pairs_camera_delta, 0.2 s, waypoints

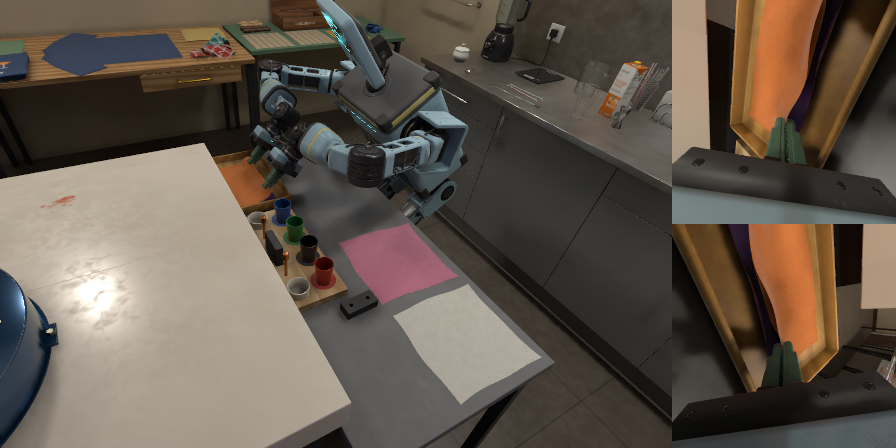R -303 -226 1419, -63 74 22, -61 -31 -73, 2. L -229 -129 1312, -63 74 22, 61 30 73, 2. Base. Camera 1604, 7 -76 -65

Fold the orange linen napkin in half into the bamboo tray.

R: position x=+2 y=+1 z=+1 rotation rx=-0.2 ry=-0.3 rz=+0.3 grip=-2 | L: position x=+2 y=+1 z=+1 rotation rx=-0.5 ry=-0.3 rz=+0.3 grip=-2
